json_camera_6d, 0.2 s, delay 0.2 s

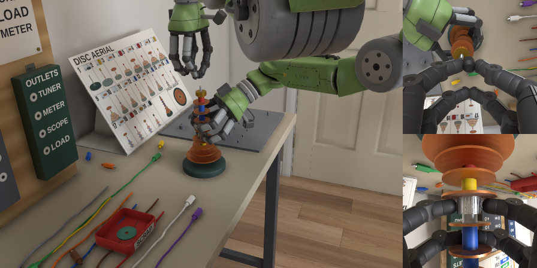R -16 -4 956, -78 62 -2, 34 40 -85, 24, tips 18 -20 131, 18 20 131, -18 11 128, -18 -11 128. L -23 -146 891, 4 90 43, -55 38 -75, 9, tips 19 11 146, 18 -14 146, -18 -6 145, -18 5 145. Base. Camera 520, -4 -90 -44
{"right": {"position": [-0.016, -0.004, 0.956], "rotation": [0.522, 0.674, 0.523, 0.337, 0.400, -0.852], "gripper": 0.024, "thumb": [0.018, -0.020, 0.131], "index": [0.018, 0.020, 0.131], "middle": [-0.018, 0.011, 0.128], "ring": [-0.018, -0.011, 0.128]}, "left": {"position": [-0.023, -0.146, 0.891], "rotation": [0.836, 0.204, -0.509, -0.547, 0.381, -0.745], "gripper": 0.009, "thumb": [0.019, 0.011, 0.146], "index": [0.018, -0.014, 0.146], "middle": [-0.018, -0.006, 0.145], "ring": [-0.018, 0.005, 0.145]}, "base": [0.000, 0.000, 0.000]}

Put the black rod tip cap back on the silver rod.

{"right": {"position": [-0.015, -0.003, 0.956], "rotation": [0.521, 0.674, 0.523, 0.337, 0.400, -0.852], "gripper": 0.023, "thumb": [0.018, -0.020, 0.131], "index": [0.018, 0.019, 0.131], "middle": [-0.018, 0.009, 0.127], "ring": [-0.018, -0.011, 0.127]}, "left": {"position": [-0.018, -0.138, 0.909], "rotation": [0.864, 0.188, -0.467, -0.502, 0.400, -0.767], "gripper": 0.000, "thumb": [0.019, 0.003, 0.143], "index": [0.018, -0.002, 0.142], "middle": [-0.018, 0.003, 0.141], "ring": [-0.018, -0.004, 0.141]}, "base": [0.000, 0.000, 0.000]}
